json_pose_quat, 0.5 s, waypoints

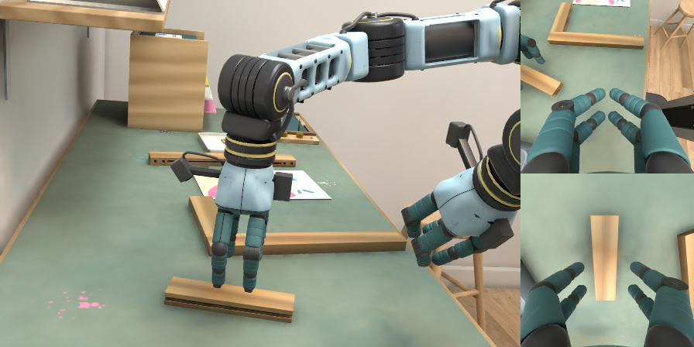R 550 9 59, 0 0 -100, -24 -97 0, 61, tips 19 -39 131, 19 39 131, -19 39 131, -19 -39 131. L 334 66 120, 11 -63 -77, -98 -18 0, 4, tips 19 10 131, 19 -10 131, -19 -10 131, -19 9 131. Base. Camera 652 670 396, -17 -94 -31, -98 14 10
{"right": {"position": [0.550, 0.009, 0.059], "rotation": [0.002, 0.992, -0.122, 0.001], "gripper": 0.061, "thumb": [0.019, -0.039, 0.131], "index": [0.019, 0.039, 0.131], "middle": [-0.019, 0.039, 0.131], "ring": [-0.019, -0.039, 0.131]}, "left": {"position": [0.334, 0.066, 0.120], "rotation": [0.220, 0.722, -0.601, 0.262], "gripper": 0.004, "thumb": [0.019, 0.010, 0.131], "index": [0.019, -0.010, 0.131], "middle": [-0.019, -0.010, 0.131], "ring": [-0.019, 0.009, 0.131]}, "base": [0.000, 0.000, 0.000]}

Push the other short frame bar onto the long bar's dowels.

{"right": {"position": [0.558, 0.012, 0.020], "rotation": [-0.001, 0.992, -0.127, 0.001], "ring": [-0.019, -0.040, 0.131]}, "left": {"index": [0.019, -0.010, 0.132], "ring": [-0.019, 0.010, 0.131]}}
